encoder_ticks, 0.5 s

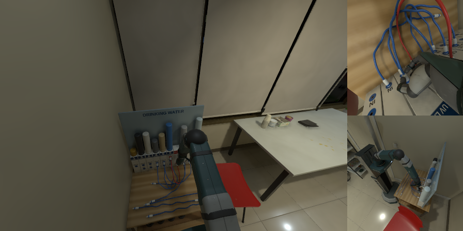R joints 2 63 90 9 -108, 641 -58 881, 40 -59 -70, -2 76 -65, 7, tips 18 31 106, 18 63 108, 6 44 69. Torso joints 802. Camera 28 156 1775, 83 -16 -54, -19 -98 0
2072,2767,3071,2148,822,7,18,31,106,18,63,108,6,44,69,802

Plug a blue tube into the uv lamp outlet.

2074,2751,3138,2050,793,7,18,31,106,18,63,108,6,43,73,802
